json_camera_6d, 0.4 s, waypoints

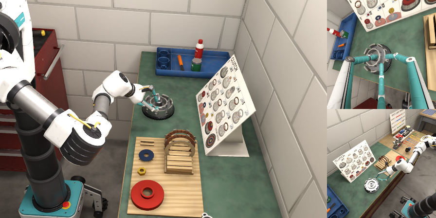R -41 -22 1386, 47 26 84, -39 92 -7, 25, tips 0 -19 199, 17 10 200, -16 10 200. Base. Camera 977, 7 -76 -64
{"arm": {"position": [-0.041, -0.022, 1.386], "rotation": [0.792, 0.299, -0.532, -0.391, 0.918, -0.066], "gripper": 0.025, "thumb": [0.000, -0.019, 0.199], "index": [0.017, 0.010, 0.200], "middle": [-0.016, 0.010, 0.200]}, "base": [0.000, 0.000, 0.000]}

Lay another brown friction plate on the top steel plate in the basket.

{"arm": {"position": [-0.028, 0.019, 1.284], "rotation": [0.816, -0.125, -0.565, -0.185, 0.869, -0.460], "gripper": 0.025, "thumb": [0.000, -0.019, 0.199], "index": [0.017, 0.010, 0.200], "middle": [-0.017, 0.010, 0.200]}, "base": [0.000, 0.000, 0.000]}
